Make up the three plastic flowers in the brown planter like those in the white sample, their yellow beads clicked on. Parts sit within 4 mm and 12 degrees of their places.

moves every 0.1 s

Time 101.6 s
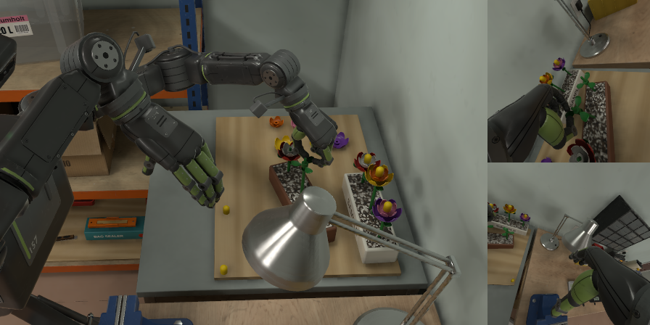C545 R477651392500600500593500462096t515488623i521606624m504606625r487607622l472604602e422622334 L538711465501600504421498561003t518467607i519442608m506456568r490459560l478459554e461687517

L499504500
L499504500
L499504499
L499503499
hold
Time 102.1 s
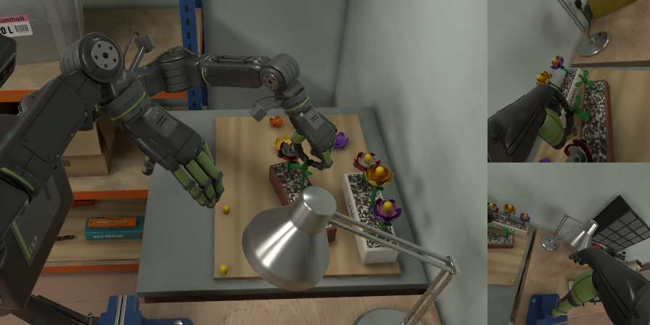C545 R477651392500600500593500462096t515488623i521606624m504606625r487607622l472604602e422622334 L538713465501600504421498561003t518467606i519442608m506456568r490459560l478459554e460689517

hold
Lt499498499i500502499
Lt499500500i500501500
Lt500502500i500498500
Lt501505500i500496500
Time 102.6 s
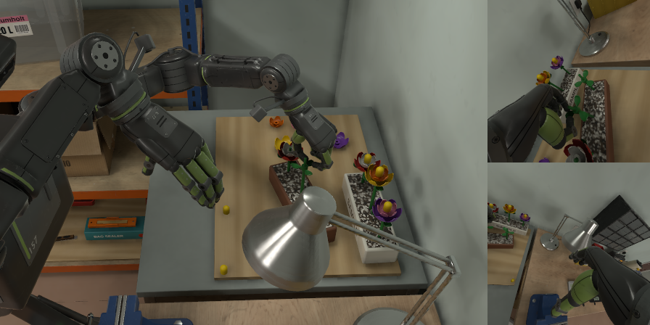C545 R477651392500600500593500462096t515488623i521606624m504606625r487607622l472604602e422622334 L538713465501600504421498561003t518467606i519442608m506456568r490459560l478459554e460689517

Lt500507500i499492500m500500502r500500501l500500501
L498499499t500504500i499494500m500501504r500501503l500500502
Lt499501500m500501505r500502503
Lm500500504r500501503l500500502
L499495499
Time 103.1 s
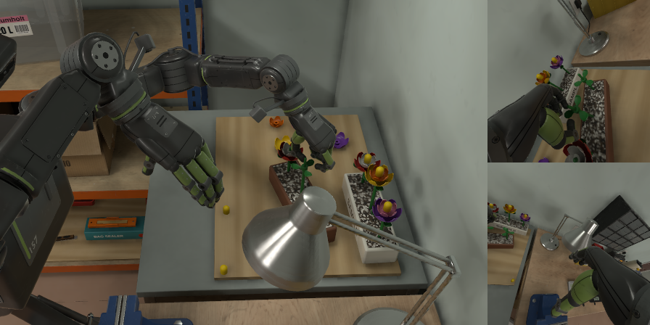C545 R477651392500600500593500462096t515488623i521606624m504606625r487607622l472604602e422622334 L538713465501600504421498561012t517473606i518434608m506457573r490460564l478460557e460689517

L499491499r500500502l500500502
L499484499m500500501r500500502
L499476499
L499474499l501501501
L499479499
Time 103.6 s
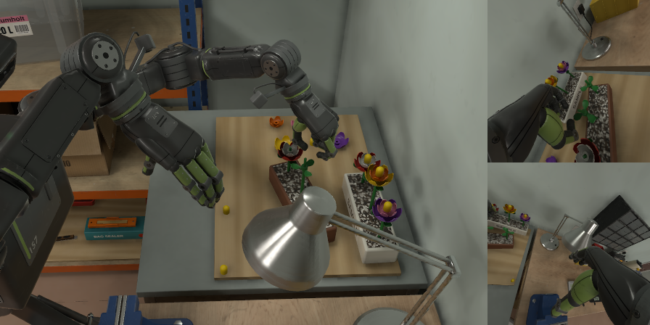C545 R477651392500600500593500462096t515488623i521606624m504606625r487607622l472604602e422622334 L538705465501600504421498561012t517473606i518434608m506457574r490460566l478460559e461685516

L499487498
L499494499
hold
hold
Lt500500501i499499502
Lt501506509i498491511
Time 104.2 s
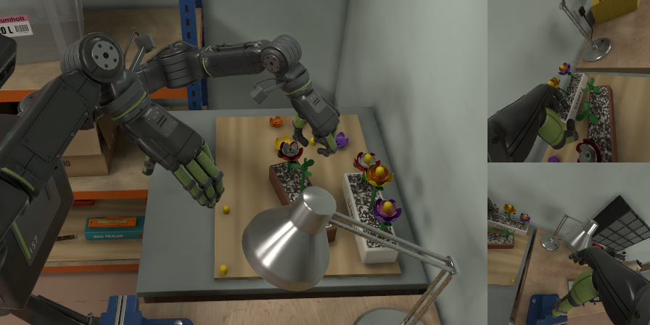C545 R477651392500600500593500462096t515488623i521606624m504606625r487607622l472604602e422622334 L538702465501600504421498561012t517473607i517434608m506457574r490460566l479460559e462684515

Lt501520517i497476517
Lt500532515i499469513
Lt498531506i500476504
Lt497518500i501486498
Lt498509498
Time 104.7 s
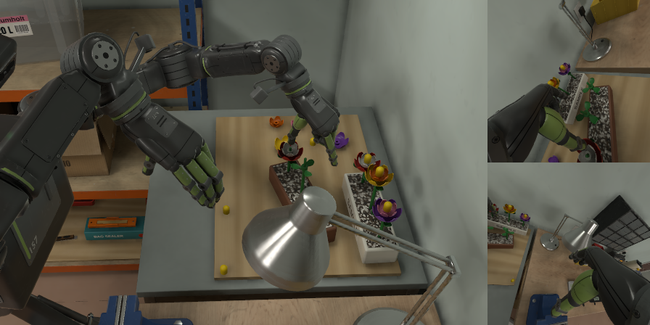C545 R477651392500600500593500462096t515488623i521606624m504606625r487607622l472604602e422622334 L538702465501600504421498561067t516509624i515398625m506456574r490460566l479460559e462684515

Lt499503499
hold
hold
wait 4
L501500504500498500500t500498501i500502501
L505502511500496500500t500496502i500504502
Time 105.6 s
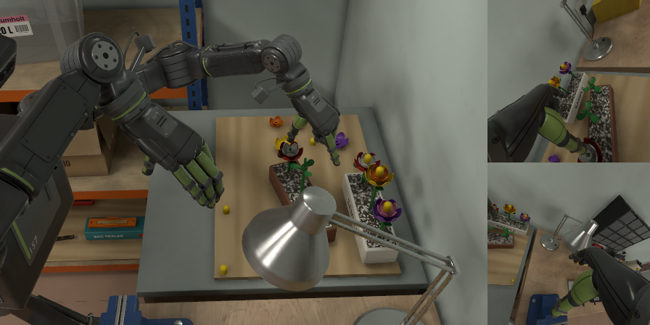C545 R477651392500600500593500462096t515488623i521606624m504606625r487607622l472604602e422622334 L539702466501600504420498560070t515511623i515395624m506456574r490460566l479460559e462684515

L509505520500492500500
L512507527500487500500t500495501i500504501
L513508530500484500500t500494502i500506502m500500499r500500499
L513508529500483499500t500496500i500505500m499500500r500499500
L513508527500482499500m500500501e496499504
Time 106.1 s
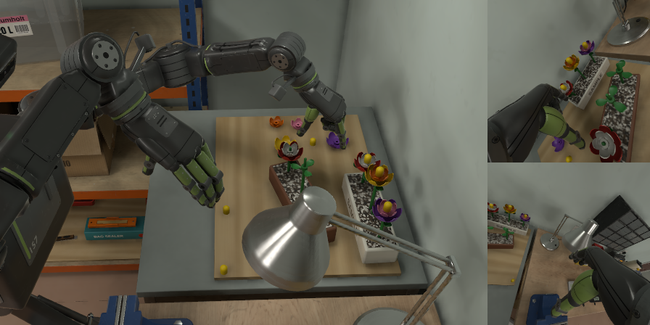C545 R477651393500600500593500462096t515488623i521606624m504606625r487607622l472604602e422622334 L545706480500600504408498540059t515504625i515404626m506456574r490460566l479460559e460685518

L512508526500482499500i500502499m500500501
L511507525500482499500i500502500
L511508524499482499500t500498499i500504500
L511508523500483499500t500496500r500501500
L511508523500483500500t500495500i500505500
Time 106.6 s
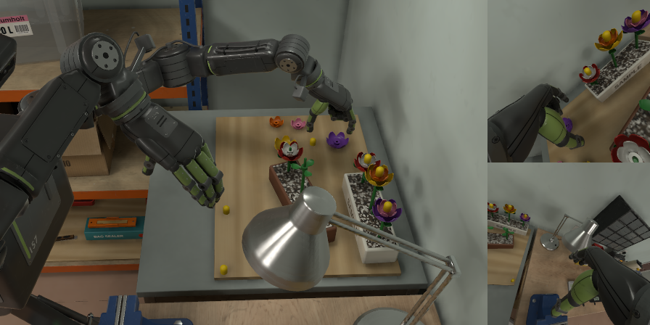C545 R477651392500600500593500462096t515488623i521606624m504606625r487607622l472604602e422622334 L552711494500600503400500507053t515501624i516409625m506457575r490459566l479461559e460685518

L511507523500482500500t500495500
L511508523500482499500t500495500i500504500
L511509524500482499500t500495500
L511511526500482499500t500497500i500503500m500500499
L512514527500482499500t500493500i500508500m500500498r500499498l500500499
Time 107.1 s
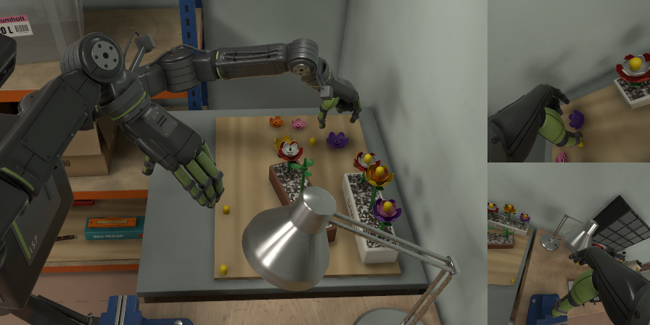C545 R477651392500600500593500462096t515488623i521606624m504606625r487607622l472604602e422622334 L559718509499600501404500470043t515494624i516415625m506456574r490460566l479461559e462686514

L512518527500484499500t500499500i499500500m500500499r500499500l500501500
L510522521500487499500m500500501
L506524515500491500500m500500501r500500501l500500501
L502520507500496500500
L499513502
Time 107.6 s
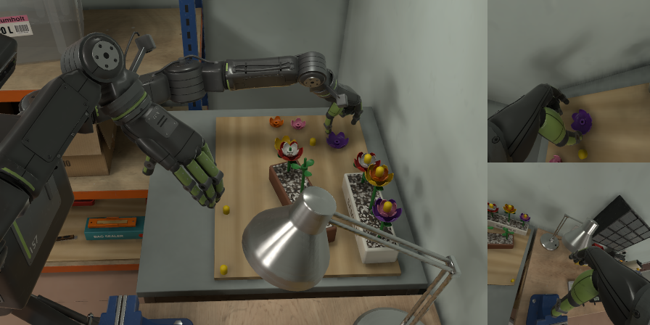C545 R477651392500600500593500462096t515488623i521606624m504606625r487607622l472604602e422622334 L564730518499600500411499454042t515493624i515414625m506456574r490459566l479461560e466689508

L498506500
hold
L499498498
hold
hold
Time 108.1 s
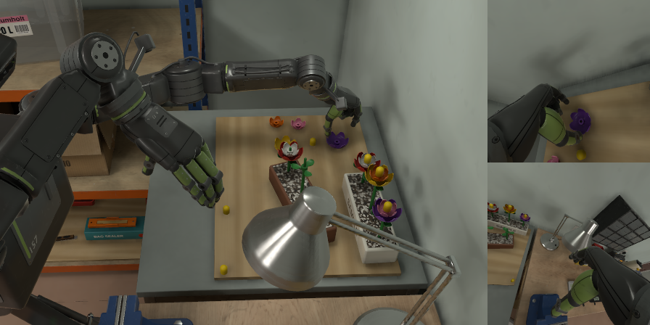C545 R477651392500600500593500462096t515488623i521606624m504606625r487607622l472604602e422622334 L564731518500600500411500454042t515493624i515414625m506456574r490459566l479461560e466690509

hold
L498503500
L497509500500499500500
L497515500
L497517500500499499500e498506503
L497514500
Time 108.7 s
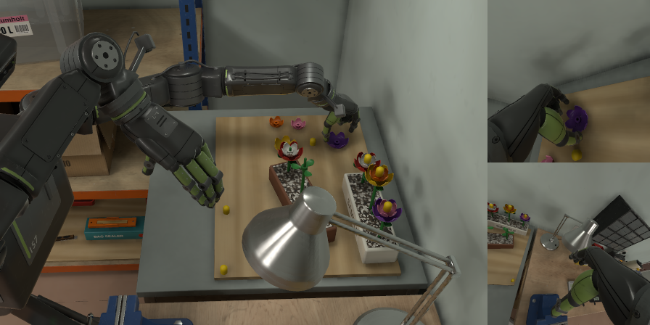C545 R477651392500600500593500462096t515488623i521606624m504606625r487607622l472604602e422622334 L563737518500600500412500453042t515493624i515414625m506456574r490459566l479461560e465693510

L498508499
hold
L499499499
Lt499494500i500505500
Lt499488500i500511500
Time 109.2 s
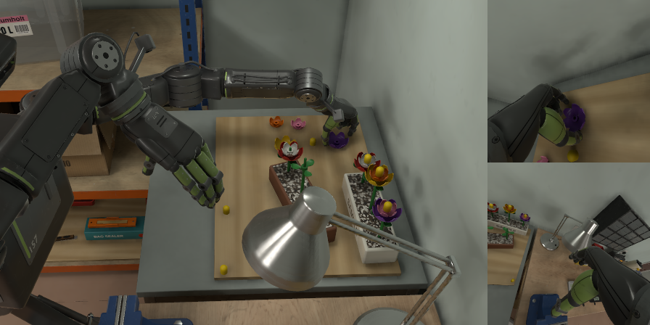C545 R477651392500600500593500462096t515488623i521606624m504606625r487607622l472604602e422622334 L563740518500600500412500453040t515492624i515415625m506456574r490459566l479461560e465694510

Lt500489500i500512500
Lt500490500i500512500
Lt500491500i500512500
Lt500491500i500503500
Lt501500499i501503499
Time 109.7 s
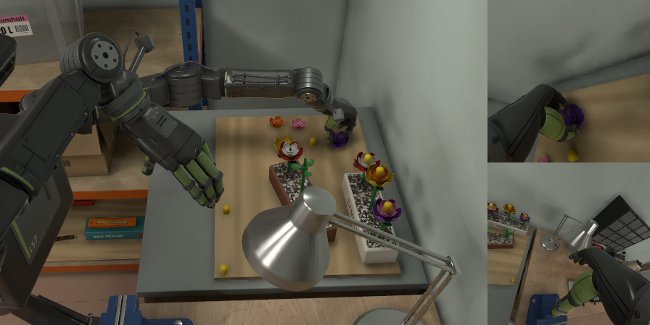C545 R477651392500600500593500462096t515488623i521606624m504606625r487607622l472604602e422622334 L563739518500600500412500453021t514479625i514429626m506457574r490459566l479461560e465694510

Lt501497499i501507498m500500498r500500498l500500498
Lm500500497r500500497
Lm500500497l501500497
Lm500500497r500500497
Lm500500497r500500497l501500498
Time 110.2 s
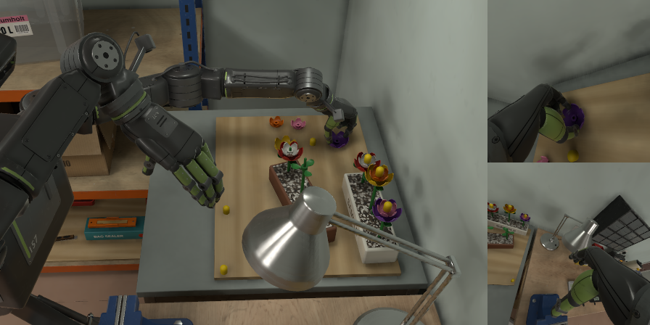C545 R477651392500600500593500462096t515488623i521606624m504606625r487607622l472604602e422622334 L563740518500600500412500453022t515480625i515430625m506456570r491460562l479461556e465694510

hold
L498498499m500500497r499499498l500499498
L498495499
L498491499
L499482499
L498474497500501500500
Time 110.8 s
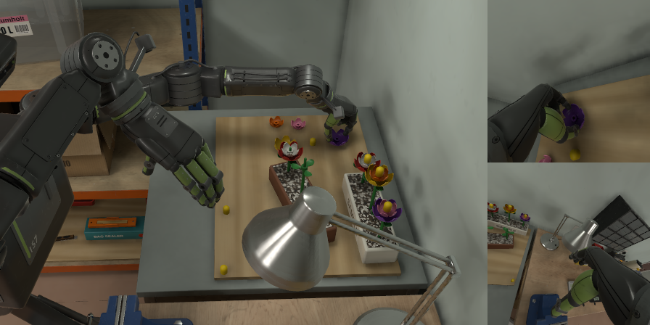C545 R477651392500600500593500462096t515488623i521606624m504606625r487607622l472604602e422622334 L563736518500600500412500453022t515480625i515430625m506456567r490459560l479460554e465692510

L496464489500504500500
L494459480500506500500
L491459471500509500500
L488463465500511501500
L487467461500512501500
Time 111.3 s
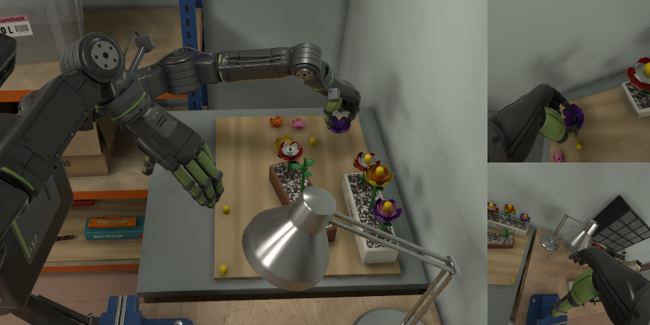C545 R477651392500600500593500462096t515488623i521606624m504606625r487607622l472604602e422622334 L560717507500600500406500465022t515480625i515430625m506456567r490459560l479460554e464686513

L487469458500514500500e500489500
L487472457500515500500e500488499
L486473457500516501500
L486473455500517501500
L486475455500516501500
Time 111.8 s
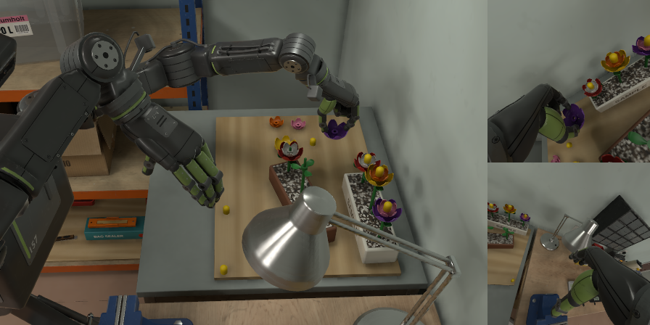C545 R477651392500600500593500462096t515488623i521606624m504606625r487607622l472604602e422622334 L553702484499600501400500493022t515480625i515430625m506456567r490459560l479460554e464680511

L486475453500516501500
L485476454500515501500
L485478454499515501500
L485478454499514500500
L486479454500512500500e507487480
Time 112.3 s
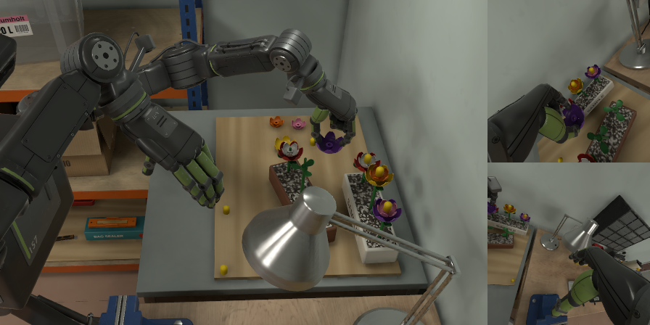C545 R477651392500600500593500462096t515488623i521606624m504606625r487607622l472604602e422622334 L546690459499600501402499521022t515480625i515430625m506456567r490459560l479460554e468676504

L486481455500511501500
L487485460500509501500
L489491468500507500500
L493500482
L497506493499501500500
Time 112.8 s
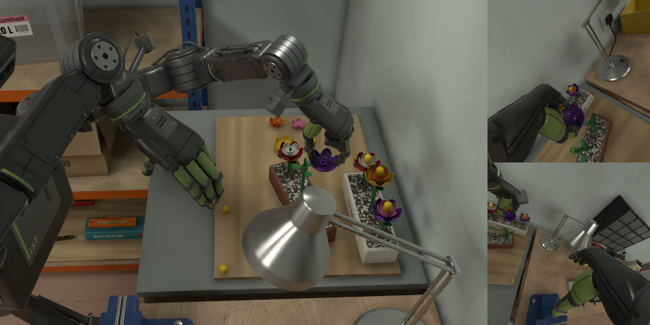C545 R477651392500600500593500462096t515488623i521606624m504606625r487607622l472604602e422622334 L540685441498600502406498535022t515480625i515430625m506456567r490459560l479460554e471672495

L499506500
hold
hold
hold
hold
L499503500
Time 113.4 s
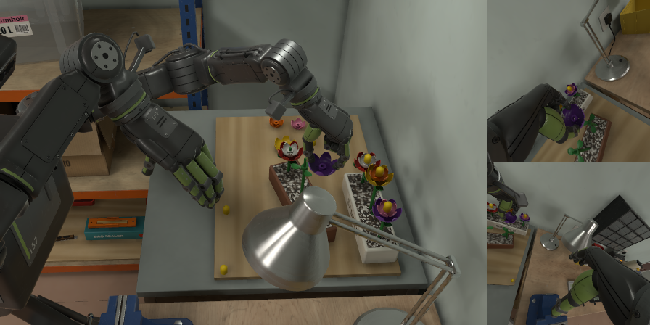C545 R477651392500600500593500462096t515488623i521606624m504606625r487607622l472604602e422622334 L540687441498600501406498535022t515480625i515430625m506456567r490459560l479460554e471673496

L499509500
L500517501
L500523501499500500500
L500524501
L499521500
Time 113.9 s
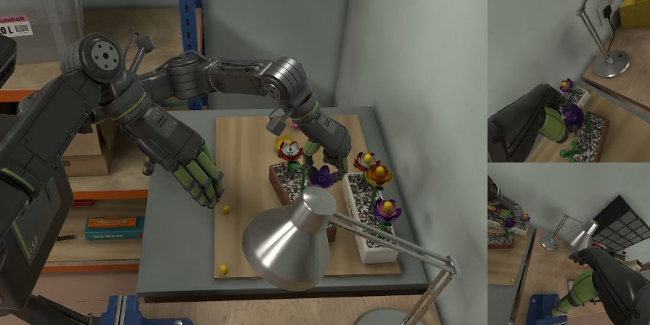C545 R477651392500600500593500462096t515488623i521606624m504606625r487607622l472604602e422622334 L541696441498600500406498535022t515480625i515430625m506456567r490459560l479460554e470679498

L498516499
L498509499
L499504500
hold
hold
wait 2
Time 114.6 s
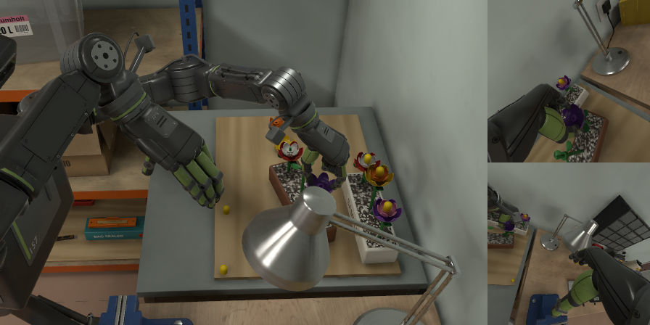C545 R477651392500600500593500462096t515488623i521606624m504606625r487607622l472604602e422622334 L541702441498600500406498535022t515480625i515430625m506456567r490459560l479460554e470682500

L498500499e500498500
L498502499e499498502
L499504500
L499504500
L499506499
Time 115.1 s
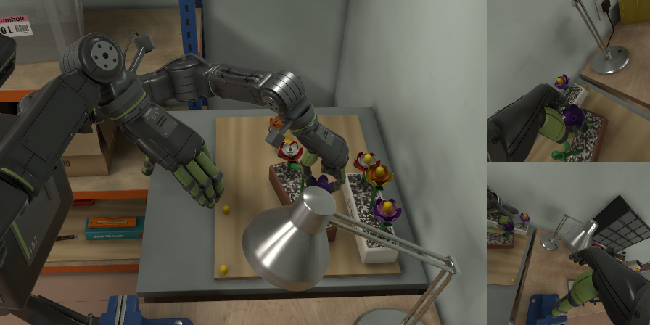C545 R477651392500600500593500462096t515488623i521606624m504606625r487607622l472604602e422622334 L541704441498600500406498535022t515480625i515430625m506456567r490459560l479460554e470682501

L499504499
L498504499
L498504500
L499505500
L499505500
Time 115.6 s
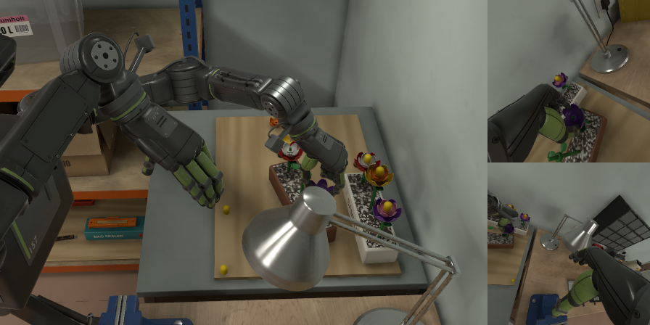C545 R477651392500600500593500462096t515488623i521606624m504606625r487607622l472604602e422622334 L541707441498600500406498535022t515480625i515430625m506456567r490459560l479460554e469684501

L499504499
L499504499
L499504499
L498503500
hold
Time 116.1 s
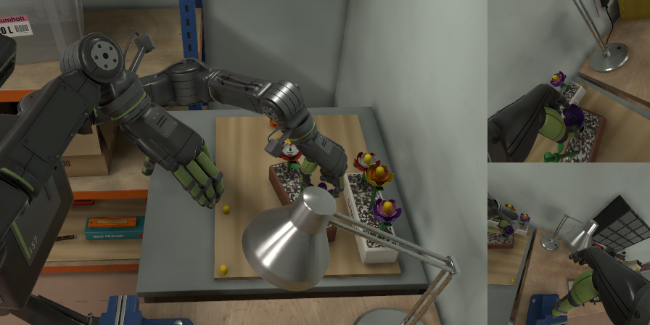C545 R477651392500600500593500462096t515488623i521606624m504606625r487607622l472604602e422622334 L541709441498600500406498535022t515480625i515430625m506456567r490459560l479460554e469685502

L499499500
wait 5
Lr500499499l500500499
Lt501497499i501504499l500499500
Lt500500499i500498500m500500502r500500502l500500502
Lt500504500i500492500m500500506r500501505l501502503
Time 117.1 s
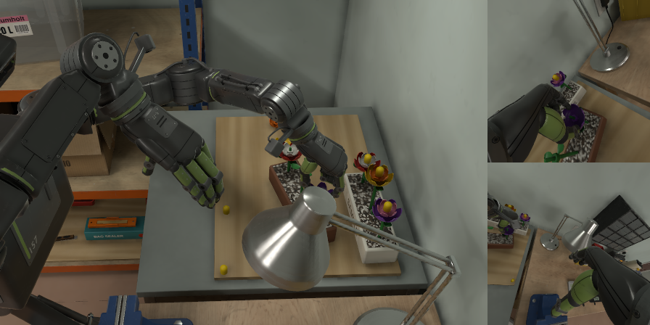C545 R477651392500600500593500462096t515488623i521606624m504606625r487607622l472604602e422622334 L541709441498600500406498535022t515481624i515430625m506456567r490458560l478459554e469685501

Lt500505500i500491500m500500506r500500504l501502504
Lt500506500i500491500m500500505r500500502l500501504
Lt500503500i500496500r500500502l500500502
Lt500501500i500499500l500500501
hold
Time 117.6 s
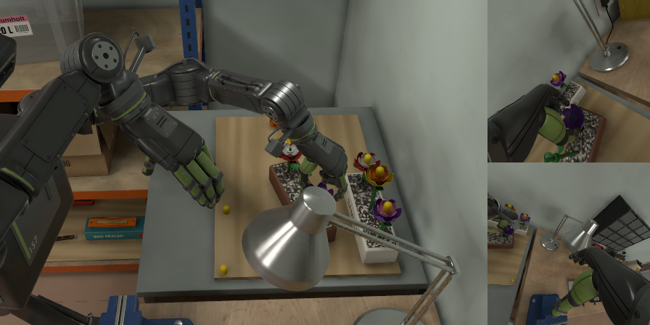C545 R477651392500600500593500462096t515488623i521606624m504606625r487607622l472604602e422622334 L541709441498600500406498535033t515486624i515420625m506457574r490459565l478461559e469685501

L499495500i500501500r500501501
L499490500
L498482500
L498473502t500501500i500499500
L496472516500499500500t500502500i500497500
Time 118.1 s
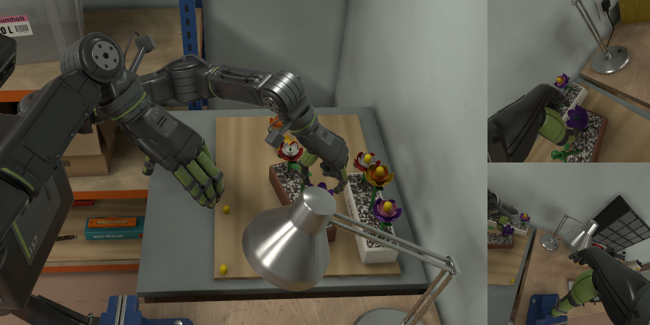C545 R477651392500600500593500462096t515488623i521606624m504606625r487607622l472604602e422622334 L541702442498600500406498535032t515486624i515421625m506457574r490460566l478461559e470682501

L493481534500498500500t500501500i500499500
L492491548500497499500t500504500i500496500
L491498553500497499500t500501500i500499500
L490503552500496500500t500505500i500495500e480504533
L491505551500496500500e479502531
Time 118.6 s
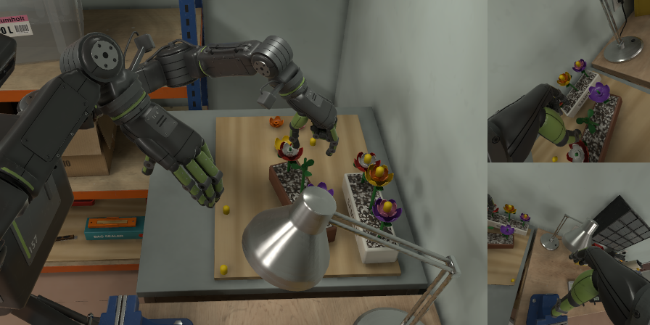C545 R477651393500600500593500462096t515488623i521606624m504606625r487607622l472604602e422622334 L537698466499600500405499530038t515490624i515416625m506457574r490460566l478461559e461682516

L491508550500496500500
L491510549500496500500
L491512549501496500500
L491514549501496500500
L491518548500496499500
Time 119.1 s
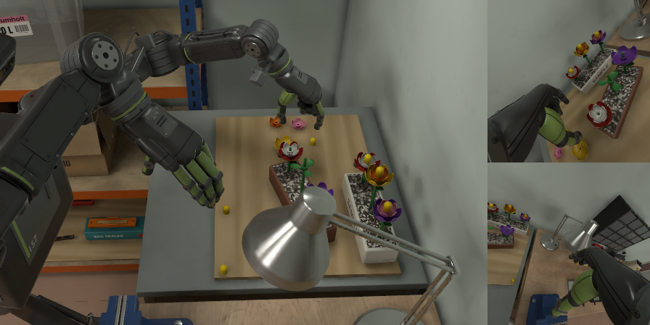C545 R477651392500600500593500462096t515488623i521606624m504606625r487607622l472604602e422622334 L533705493499600500403499523042t515493624i515414625m506457574r490460566l478461559e448686531

L491522545500496499500
L492529540500496500500
L493535531500497500500
L495538521
L497535510
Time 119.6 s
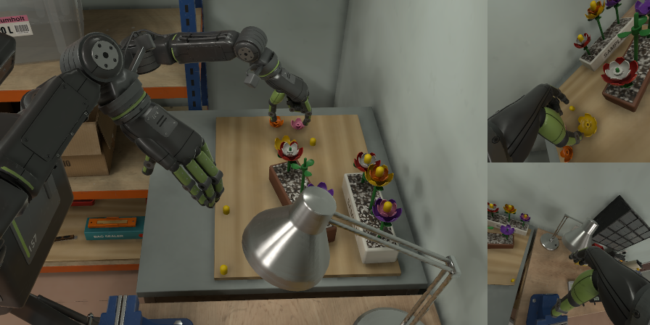C545 R477651393500600500593500462096t515488623i521606624m504606625r487607622l472604602e422622334 L529720512500600500401500517042t515493624i515414625m506457574r490460566l478461559e436691539

L498527503
L499518499
L499509499
hold
hold
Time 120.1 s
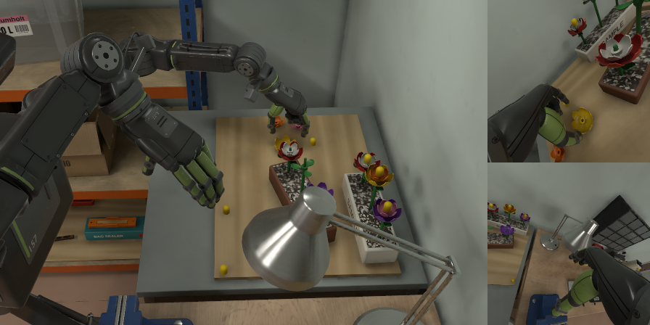C545 R477651392500600500593500462096t515488623i521606624m504606625r487607622l472604602e422622334 L529731514500600500401500517042t515493624i515414625m506457574r490460566l478461559e434693540

hold
hold
L498504499500499500500
L498510498
L497515498
L498516499
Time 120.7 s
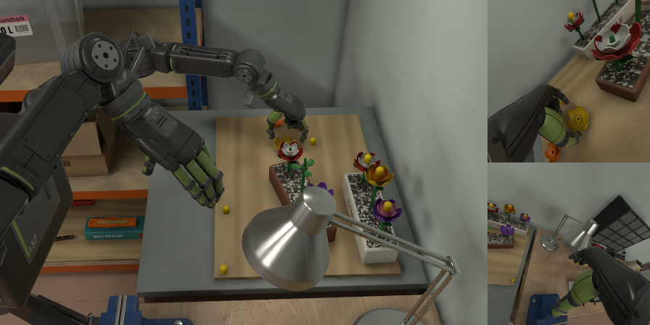C545 R477651392500600500593500462096t515488623i521606624m504606625r487607622l472604602e422622334 L529736513500600500401500516042t515493624i515414625m506457574r490460566l478461559e433694540

L498513499e499499501
L499508499
L499502499
hold
hold
Lt500493500i500506500
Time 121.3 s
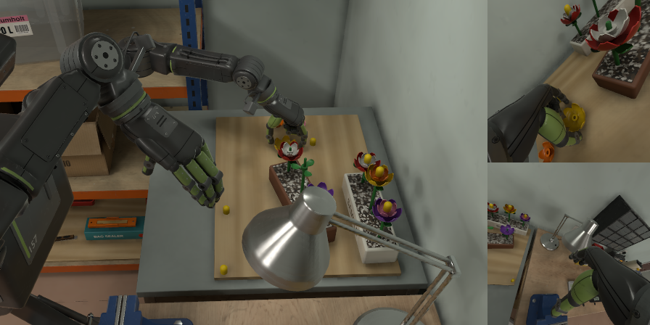C545 R477651392500600500593500462096t515488623i521606624m504606625r487607622l472604602e422622334 L529740513500600500401500516042t515493624i515414625m506457574r490460566l478461559e433694540

Lt500487500i500513500
Lt500488500i500512500
Lt500490500i500512500
Lt500492500i500511500
Lt500491500i500505500
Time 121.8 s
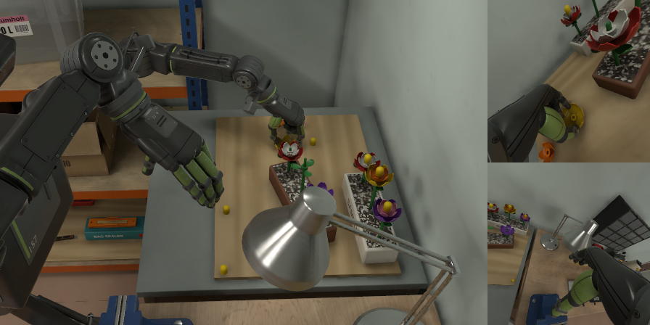C545 R477651392500600500593500462096t515488623i521606624m504606625r487607622l472604602e422622334 L529740513500600500401500516022t515479624i515428626m506457574r490460566l478461559e433694540

Lt501500499
Lt501497499i501506499m500500497r500500498l501499498
Li501506498r500500497
Lm500500497r500500497l501500497
Lm500500497r500500497l500500498
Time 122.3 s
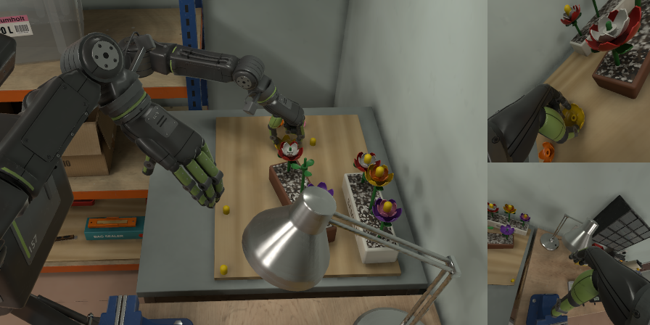C545 R477651392500600500593500462096t515488623i521606624m504606625r487607622l472604602e422622334 L529740513500600500401500516022t515480624i515430625m506457571r490460563l479461557e433694540

hold
Lm500500497r500499497l500499498
hold
L499495500
L499490500
L499481499
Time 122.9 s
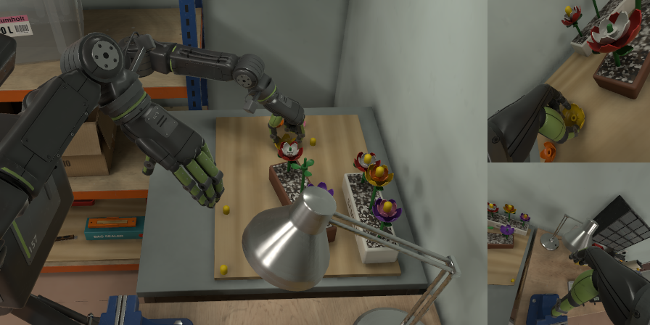C545 R477651392500600500593500462096t515488623i521606624m504606625r487607622l472604602e422622334 L529738513500600500401500516022t515480624i515430625m507457567r490459560l479460554e433694540

L499472497
L500461491500501499500
L501453484500502499500
L501451476501503500500
L502454470501504500500
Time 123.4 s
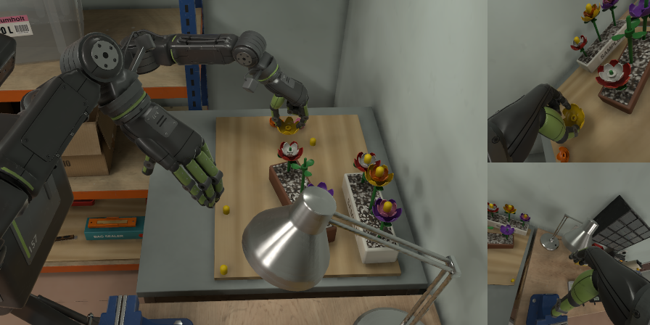C545 R477651392500600500593500462096t515488623i521606624m504606625r487607622l472604602e422622334 L529718507501600500402501519022t515480624i515430625m507457567r490459560l479460554e437690538

L503457465500504499500
L503460463500505499500
L502462461500505499500
L503462459500505499500e524485479
L503464458500505499500e524484477
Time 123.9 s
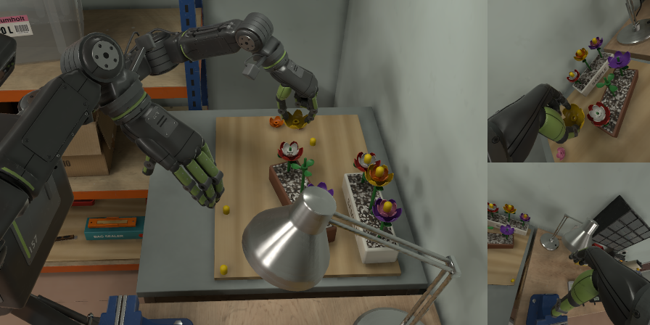C545 R477651392500600500593500462096t515488623i521606624m504606625r487607622l472604602e422622334 L531697487502600500404502528022t515480624i515430625m507457567r490459560l479460554e450684529

L503466457500505499500e522483476
L502468457500505499500
L503469457500505499500
L503475461
L502482467500502500500
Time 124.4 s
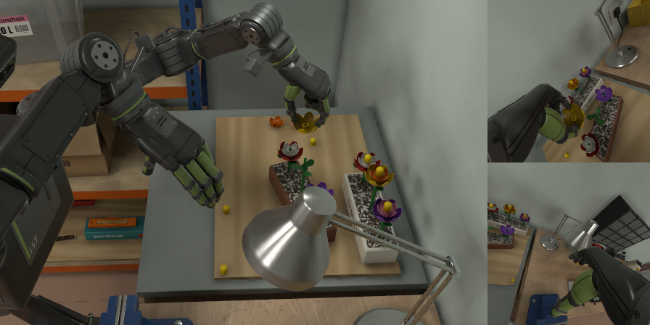C545 R477651392500600500593500462096t515488623i521606624m504606625r487607622l472604602e422622334 L534681465503600500407503535022t515480624i515430625m507457567r490459560l479460554e461675515

L500495480
L499505492500501499500
hold
hold
L499499500
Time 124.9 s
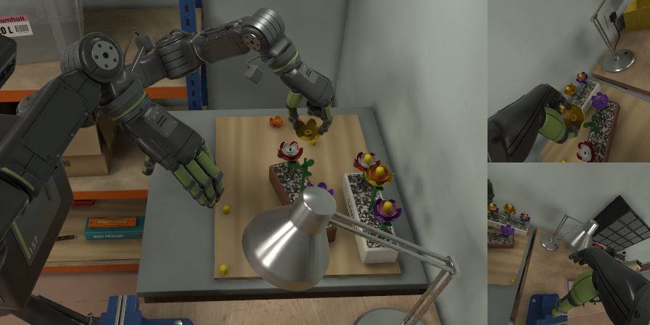C545 R477651393500600500593500462096t515488623i521606624m504606625r487607622l472604602e422622334 L534682461504600500407504537022t515480624i515430625m507457567r490459560l479460554e463675512

hold
hold
L498499499
hold
hold
L499503499500500501500
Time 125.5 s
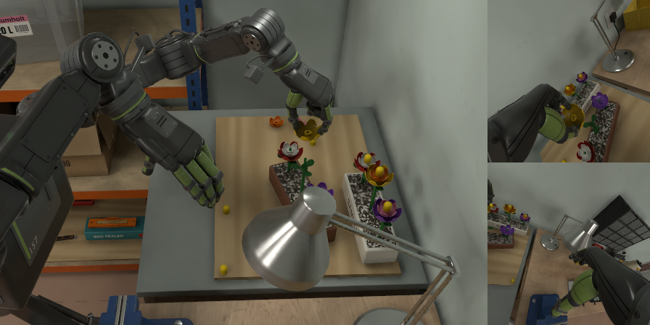C545 R477651392500600500593500462096t515488623i521606624m504606625r487607622l472604602e422622334 L534682460504600500407504537022t515480624i515430625m507457567r490459560l479460554e463675512

L499509499500499502500
L500517499500499504500
L500522499500499505500
L500524498500499504500
L499522499
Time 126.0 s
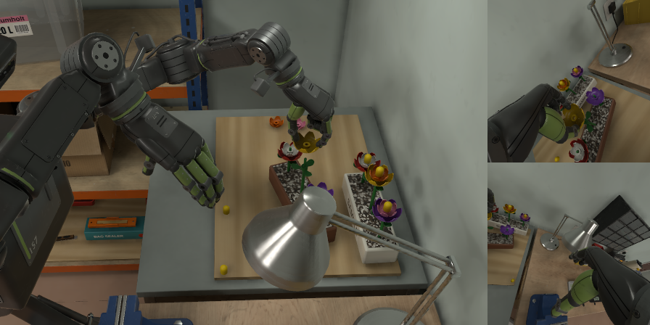C545 R477651392500600500593500462096t515488623i521606624m504606625r487607622l472604602e422622334 L534690460498600500407498535022t515480624i515430625m507457567r490459560l479460554e463679512

L498516500
L498509499
L499504499
hold
hold
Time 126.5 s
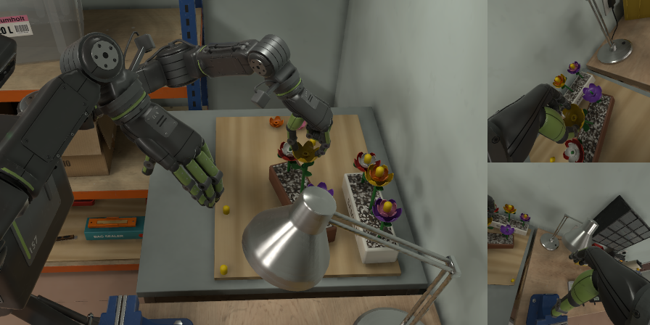C545 R477651392500600500593500462096t515488623i521606624m504606625r487607622l472604602e422622334 L534697460497600500406497535022t515480624i515430625m507457567r490459560l479460554e463682514

hold
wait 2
L499499498501500499500
L499501498
L499503499
L499505499
